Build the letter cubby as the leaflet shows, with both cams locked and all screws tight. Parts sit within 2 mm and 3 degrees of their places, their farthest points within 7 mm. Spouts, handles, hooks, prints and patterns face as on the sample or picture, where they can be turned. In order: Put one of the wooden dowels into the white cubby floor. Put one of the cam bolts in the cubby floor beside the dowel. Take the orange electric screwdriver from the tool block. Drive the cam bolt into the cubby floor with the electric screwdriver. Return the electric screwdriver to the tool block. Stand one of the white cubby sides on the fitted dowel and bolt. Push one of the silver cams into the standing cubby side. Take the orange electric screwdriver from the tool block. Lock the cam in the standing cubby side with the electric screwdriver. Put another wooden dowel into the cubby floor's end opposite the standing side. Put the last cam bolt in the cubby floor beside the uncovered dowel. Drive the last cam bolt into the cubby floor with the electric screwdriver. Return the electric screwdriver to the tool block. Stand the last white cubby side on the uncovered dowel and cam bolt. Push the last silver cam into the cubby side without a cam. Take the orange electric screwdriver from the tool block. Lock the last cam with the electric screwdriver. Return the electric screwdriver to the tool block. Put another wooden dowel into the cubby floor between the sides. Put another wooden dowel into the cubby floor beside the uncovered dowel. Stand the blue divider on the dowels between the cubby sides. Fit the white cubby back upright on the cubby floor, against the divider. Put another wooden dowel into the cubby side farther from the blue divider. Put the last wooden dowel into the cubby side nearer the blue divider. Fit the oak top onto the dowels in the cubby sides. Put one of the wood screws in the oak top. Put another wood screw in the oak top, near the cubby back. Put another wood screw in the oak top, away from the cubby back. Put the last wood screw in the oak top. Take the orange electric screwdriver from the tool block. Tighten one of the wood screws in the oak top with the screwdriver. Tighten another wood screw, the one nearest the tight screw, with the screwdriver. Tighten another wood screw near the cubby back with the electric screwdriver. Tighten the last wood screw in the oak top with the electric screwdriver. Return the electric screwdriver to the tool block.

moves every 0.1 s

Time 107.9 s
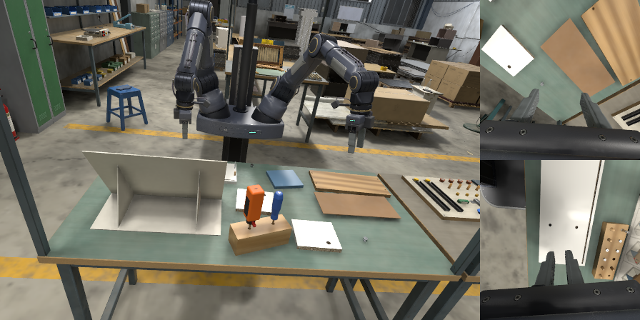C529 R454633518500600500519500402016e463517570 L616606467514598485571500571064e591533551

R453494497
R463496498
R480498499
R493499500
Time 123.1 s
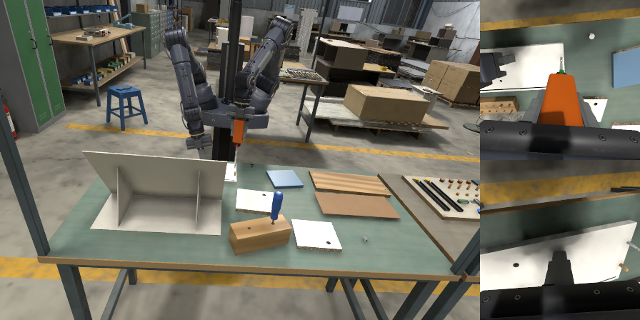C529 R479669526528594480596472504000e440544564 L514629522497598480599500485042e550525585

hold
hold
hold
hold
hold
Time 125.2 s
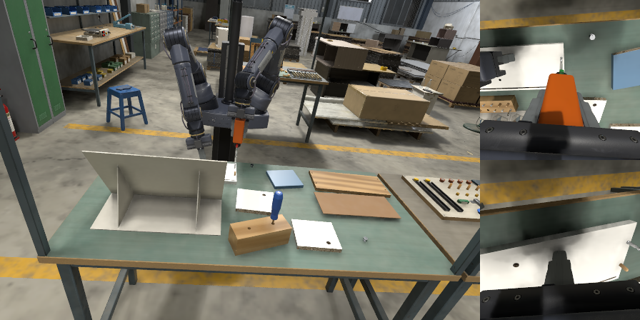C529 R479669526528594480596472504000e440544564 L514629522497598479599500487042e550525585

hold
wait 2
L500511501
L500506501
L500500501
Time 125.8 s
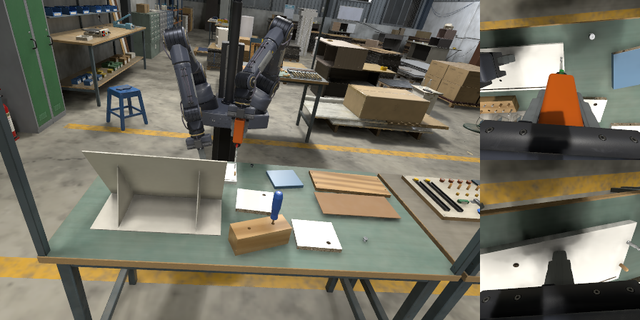C529 R479669526528594481596472504000e440544564 L514629522497598479599500485042e551525586

L500499500
hold
hold
hold
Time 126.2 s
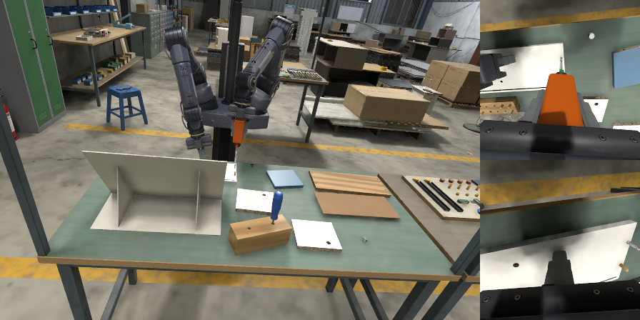C529 R479669526528594481596472504000e440544564 L514629522497598480599500484042e551525586

R500503501 L500489501
R500499501 L502479501500499500500
R500498501 L511471499500495500500
R501497501 L523471498501490501500
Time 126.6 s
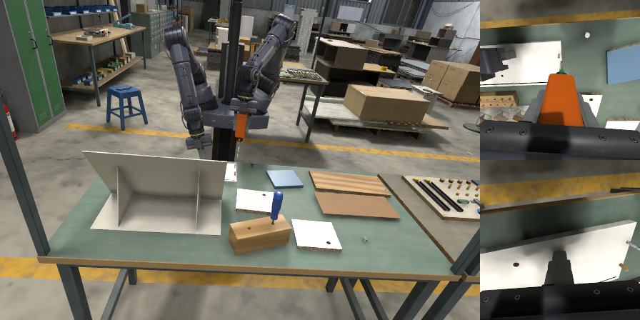C529 R479669526528594481596472504000e440543565 L517620521497598480599500489042e554522589

R501490501 L538473496501485501500
R500482501 L549478494501483500500
R500476501 L552484493501483500500
R500473501 L554487492501483500500
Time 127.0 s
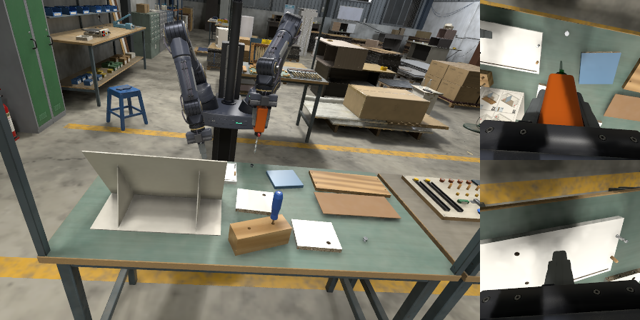C529 R479660526528594481596472504000e440538569 L538612519501598482599501514042e561520595

R500473501 L555488492500483499500
R500477501 L554489493500483499500
R500486501 L555490492500482499500
L555491492500482500500
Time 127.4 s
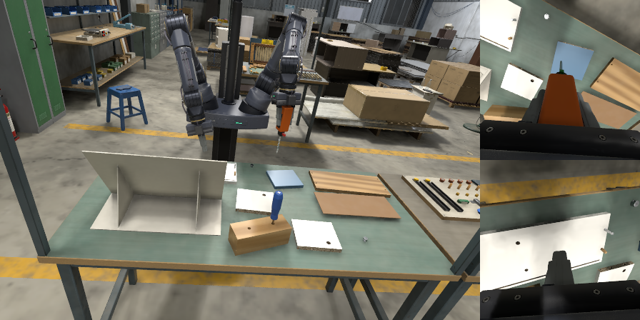C529 R479652526528594481596472504000e440532575 L565607515507598484590501543042e568520597

L555492492500483500500
L555493492499483499500
L556494492499482499500
L553495492499483499500
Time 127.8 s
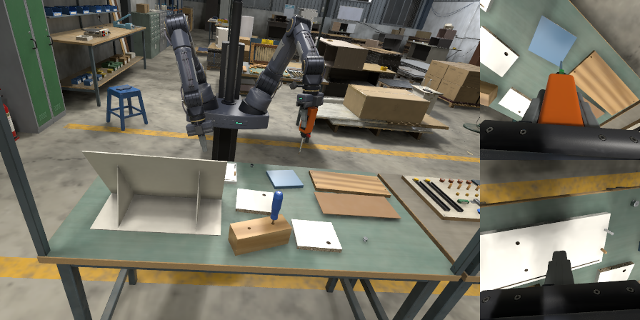C529 R479652526528594481596472504000e439532575 L586605512511598485578500562042e572521595

L546497494499486499500
L533498496499490499500
L518498499499494499500
hold
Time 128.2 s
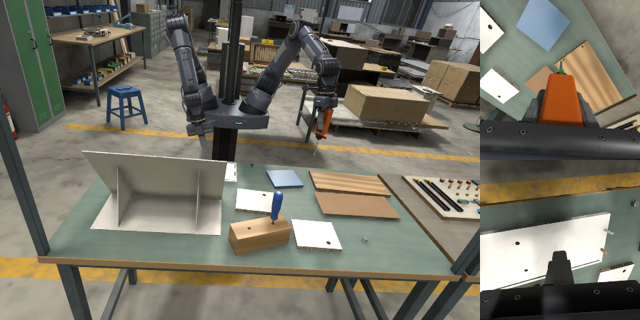C529 R479653526528594481596472504000e439532575 L599605510514598486569501572042e574524592

L499498501
hold
B501500499
B507501493
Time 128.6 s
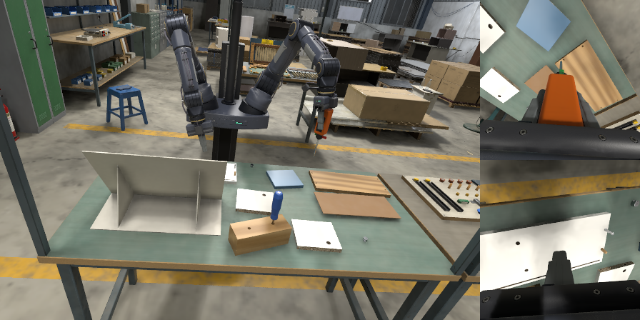C529 R479652526528594481596472503000e439532575 L598605510514598485570500572042e574524592

B518504481
B531506467
B542507455
B551508446
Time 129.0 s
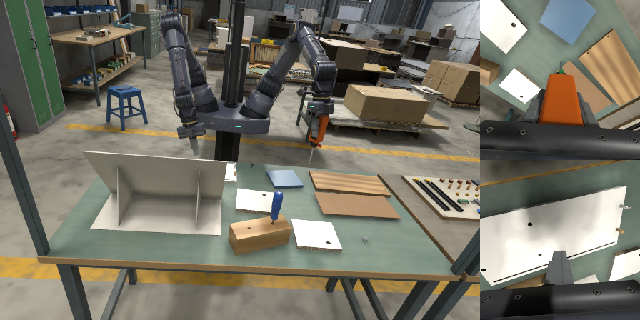C529 R468653514526594478596472493000e435533568 L586605485513598484577501564042e571524573

B558509439
B561509435
B559509437
B554508441
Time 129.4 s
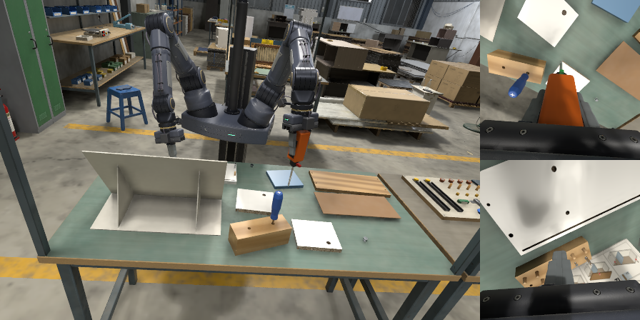C529 R447653497521594474593472475000e425532557 L556605446509598482588500548042e559524536

B549508446
B540506457
R500499502 B530505468
B516503483
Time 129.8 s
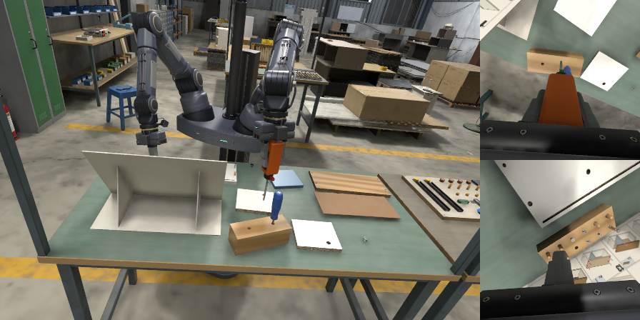C529 R432653488518594471589472464000e416532550 L534605425507598481593500537042e547524512

hold
hold
hold
hold
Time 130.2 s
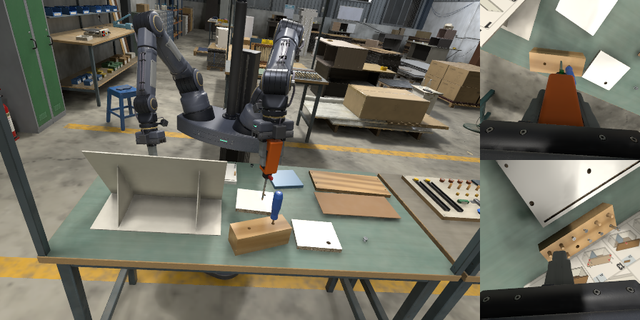C529 R432652489518594471589472464000e416532550 L534605425507598481593501537042e546524510

hold
hold
hold
L494498492
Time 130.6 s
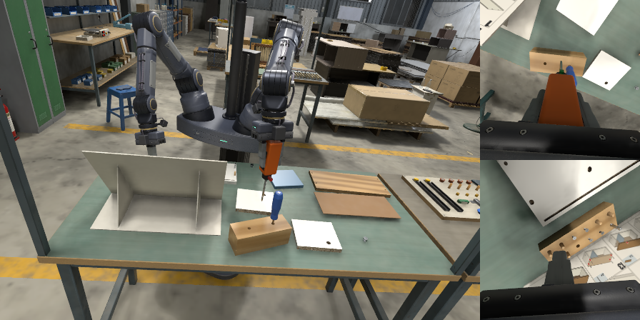C529 R432653488518594471589472464000e416532549 L534605424507598481593500537042e546524510

L486499481
L482508474500501500500
L482517473
L487520480
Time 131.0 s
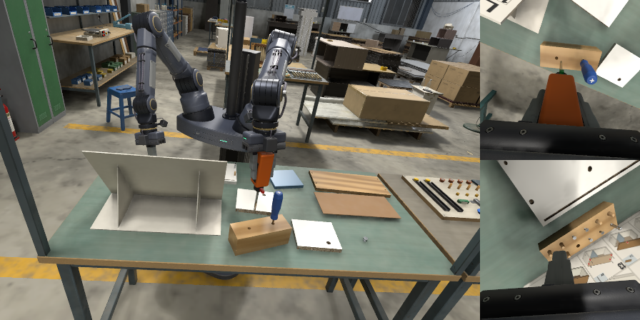C529 R431653488518594471589472464000e416532549 L527610413507598482593500536042e540531500

L491519489499501500500
L496511496
hold
hold
hold
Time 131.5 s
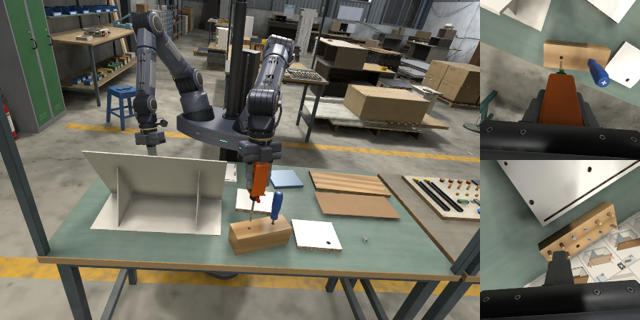C529 R432653488518594471589472464000e416532549 L525615411507598481594500535042e538535496

hold
hold
L499497502
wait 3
L501506501
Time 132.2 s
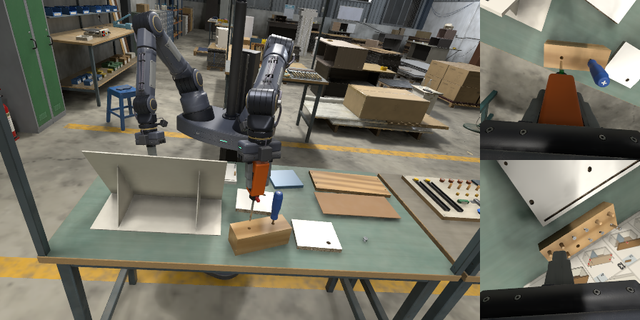C529 R432653488518594471589472464000e416532549 L525615411507598481594500535042e537535496

L501513501
L501514501
L500511501
L500509502
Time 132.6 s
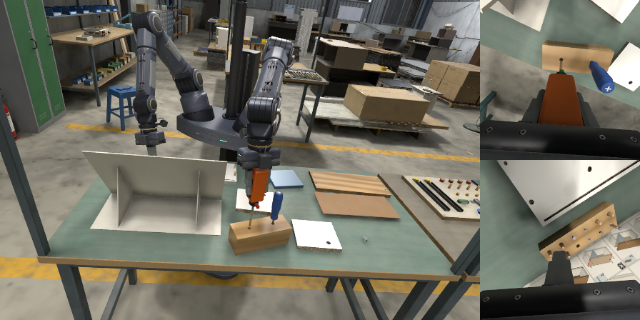C529 R432653488518594471589472464000e416532549 L525621411507598481594500535042e537537495

L500508502
L500504502
hold
hold
hold
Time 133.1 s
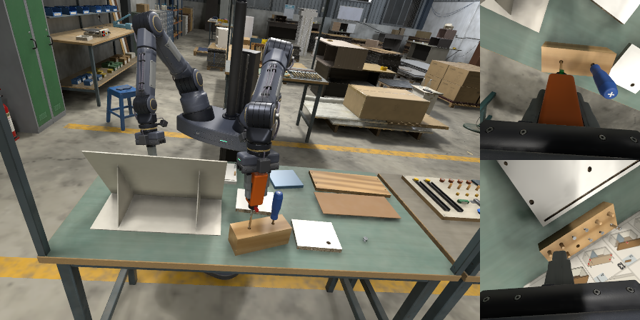C529 R432653488518594471589472464000e416532549 L525623411507598481594500535042e537537494

L500511501
L500524501
L501528501
L501523501
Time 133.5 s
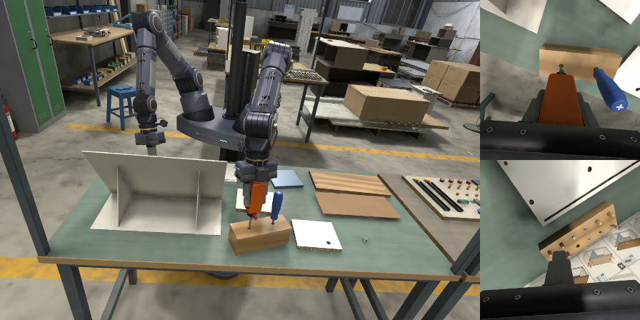C529 R431653488518594471589472464000e416532549 L525633411507598481594500535042e536541491

L500516502500499500500
L500510502
L500504501500500499500
hold
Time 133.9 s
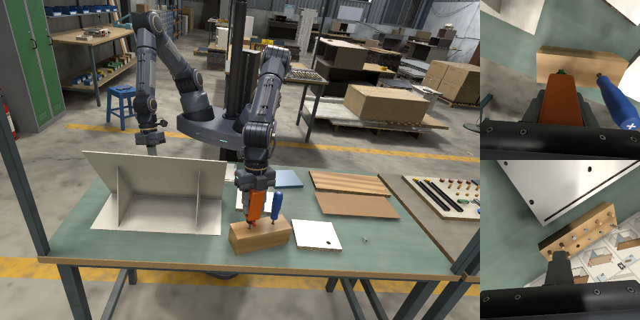C529 R432653488518594471589472464000e416532549 L525638411507598481593500536042e535543490

hold
hold
R499499501499491504500 L500499502500500500522
R498500502497482508500 L500496502
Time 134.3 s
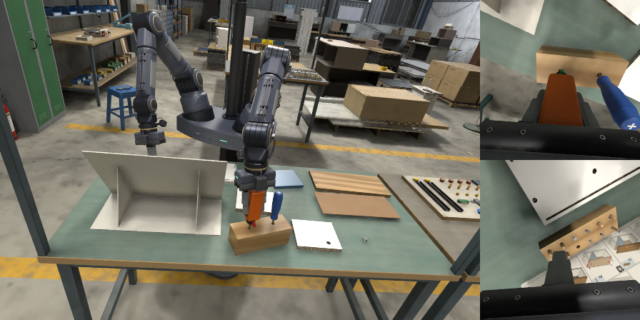C529 R431653488517594471593475472000e416532549 L525638411507598481593500536042e535543490

R498500503497477510500 L500484501
R498499503497474512500 L500469501
R498498503497473513500 L500458502
R498499503497473512500 L500457502500501500460
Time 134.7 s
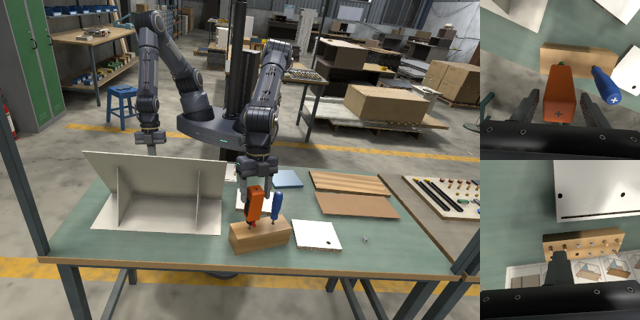C529 R430653489511595472599492511000e417532549 L525624411507598481593500536064e536538493

R497499502498472512500 L499454502500504500460
R497499503498472512500 L495453506501508500460
R498499503498473512500 L485456517501513500460
R498499503499473512500 L475461529501518499500
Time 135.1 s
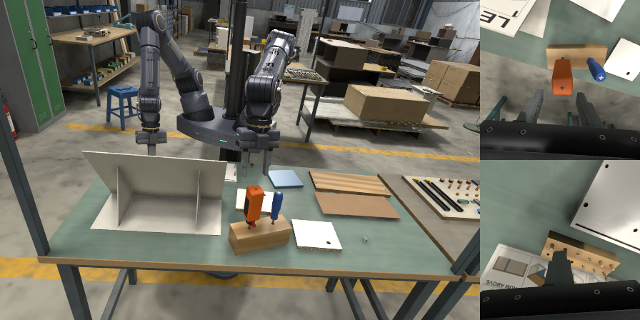C529 R429652490504596473583512555000e419531549 L519603417504598481599499517037e539529503

R497499503500472512500 L467472539500520499460
R497499503500472511500 L463483543500520500463
R498499502500473511500 L462495544500520500500
R498499502500473512500 L462504545500520500500
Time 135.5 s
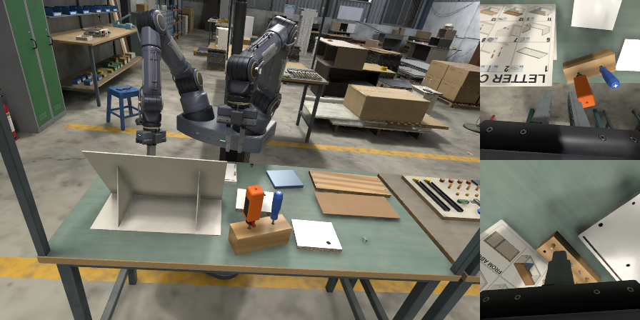C529 R428652491500596473555522581000e419531549 L504600433499598480600499490024e540523512

R498499502501473512500 L462512544500520500500
R498499503502473511500 L462517544499520500500
R498499503502476510500 L464523542499520500500
R498499502501480508500 L465528541499521500500
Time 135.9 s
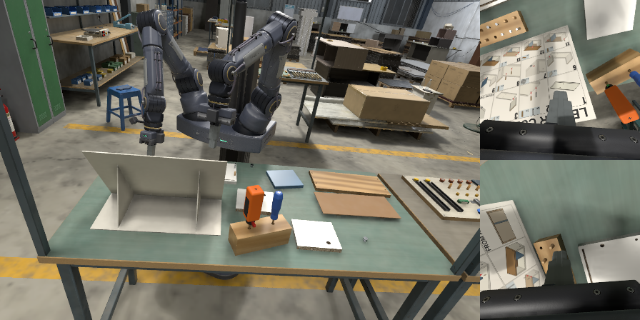C529 R427652491494596474516526595000e420530549 L488608451493598480592498461000e540519517

R499499501501488505500 L468534537498520500500
L472538534498519500500
L474543532498520499500
L477543528498520500500
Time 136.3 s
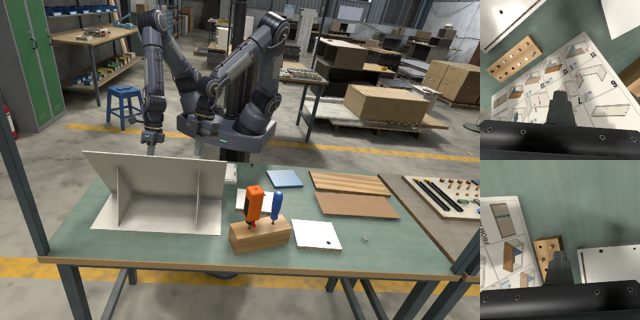C529 R427652491493596475509526596000e420531549 L475626465488597479576495435000e533521516

L481540523498517500500
L488531516498513500500
L494517508498507500500
L499505503
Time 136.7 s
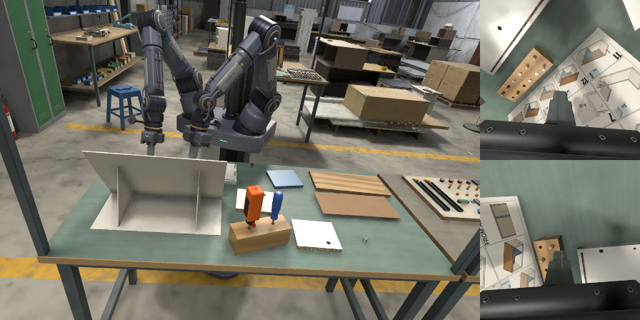C529 R427652491493596475509526596000e420531549 L470637470485597479565493424000e526524512

L501500501500500501500
L501499501
hold
hold
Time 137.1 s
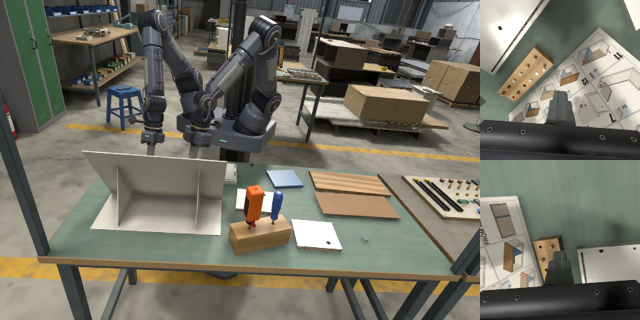C529 R427652491493596475509526596000e420531549 L470637470484596479565494424000e526524512

B499505504
B497515510
L503499500500500500500 B495526518
B493536525
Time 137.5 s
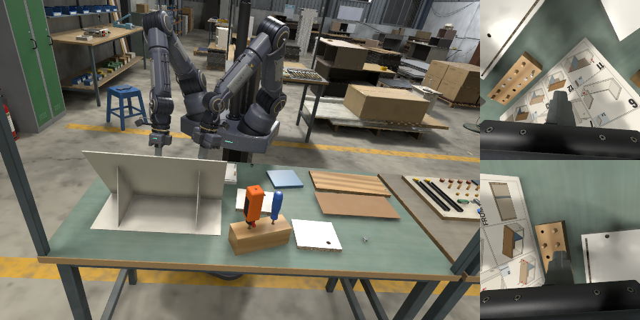C529 R438652487495596474506526596000e427530546 L483637468486597478568494427000e534524512

B491544532
B489552537
B487556540
B486562545
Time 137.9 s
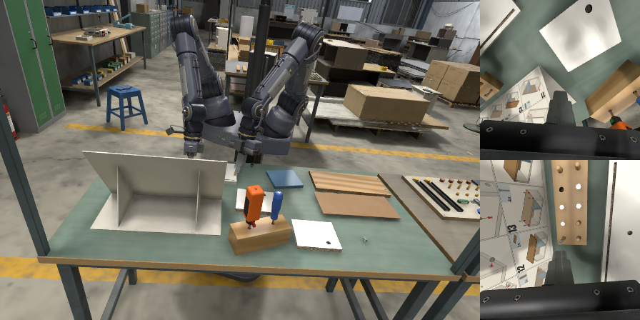C529 R473652476498597474495526596000e454530534 L520637462488597477576494435000e564524512

B485566547
B485565546
B485565547
B486561544
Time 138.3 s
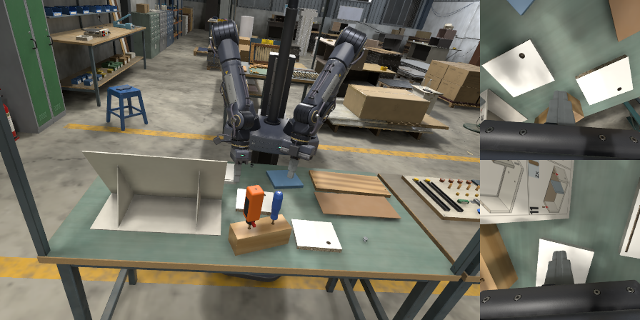C529 R520652469501596474481526595000e491530523 L568637462491597475584494447000e604524517

B487557541
B489551537
B491545533
B493537526
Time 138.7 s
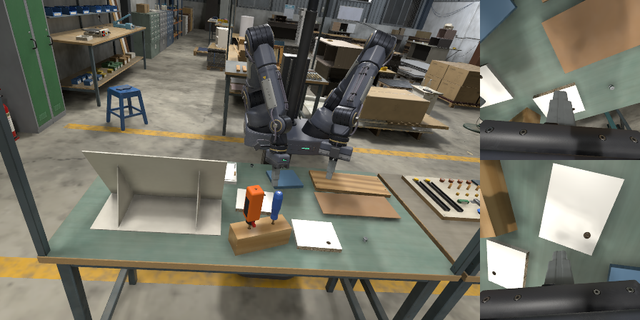C529 R554652468504597474471526592000e522530519 L603637466494597475590494456000e634524525

B494527519
B496516511
B500506505
B511501501
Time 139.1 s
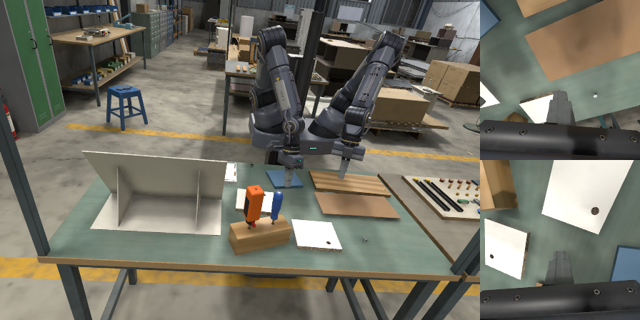C529 R563652468505596474468526591000e533531518 L612637468495596474591494458000e645524529

B525499500
B539500499
B547500500
B548500500
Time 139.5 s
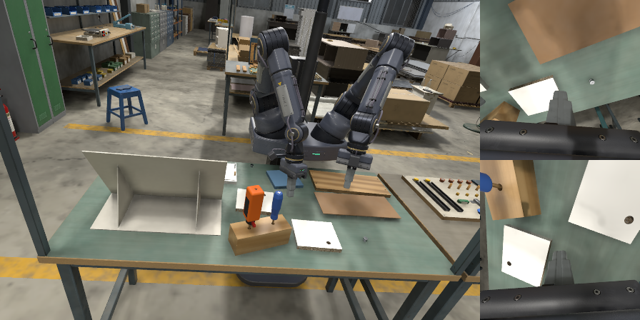C529 R564652450505597474468526591000e533531502 L612637449495597475591494458000e645524513

B540500500
B527500500
R500497505 B512500500
hold
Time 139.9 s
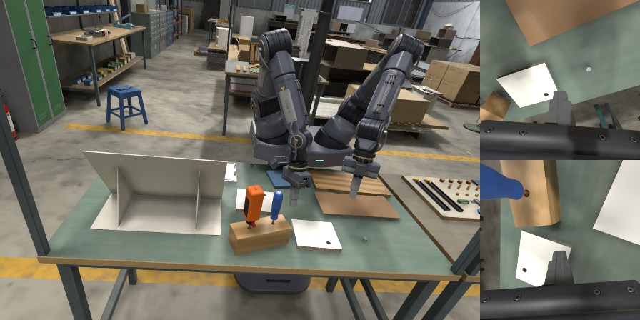C529 R564652441505597474468526591000e534530491 L613637440495597475591494458000e645524501

hold
hold
hold
hold
